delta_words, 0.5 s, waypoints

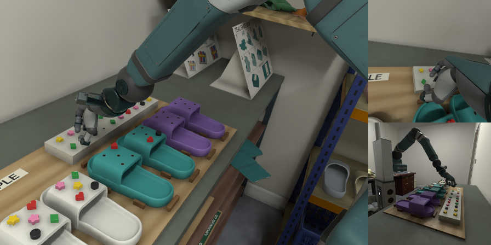R -184 444 626, -31 94 -17, -46 2 89, 14, tips 17 26 107, 17 67 108, 7 44 74. Base. Camera 518, 8 50 86, 99 -16 0

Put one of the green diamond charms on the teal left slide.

R left 18 down 30 away 7 cw 2 tipleft 4 open 1t500500500i500500500m500500499 B500500500
